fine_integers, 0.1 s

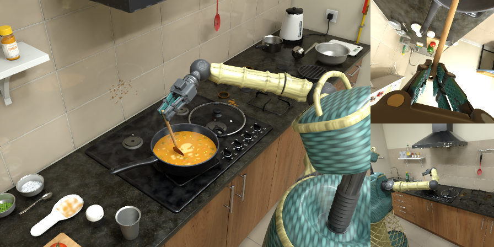R 650 -448 317, 30 87 -39, -95 32 -1, 15. Base. Camera 162 608 1098, 29 -76 -58, -94 -35 -1
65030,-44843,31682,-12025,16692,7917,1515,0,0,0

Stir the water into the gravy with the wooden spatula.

63743,-45298,31700,-12035,16693,7896,24,4,-5,2
